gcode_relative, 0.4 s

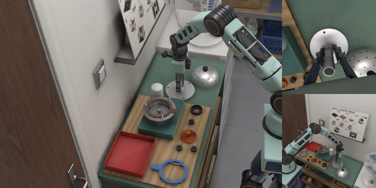R 470 -345 887, 0 0 -100, -10 -99 0, 33. Base. Camera 257 1007 2188, 21 -68 -70, -97 -22 -8

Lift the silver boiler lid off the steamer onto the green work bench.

G91 G1 X0.0 Y-0.2 Z-6.0 A0.0 B0.0 C0.0 S50.4
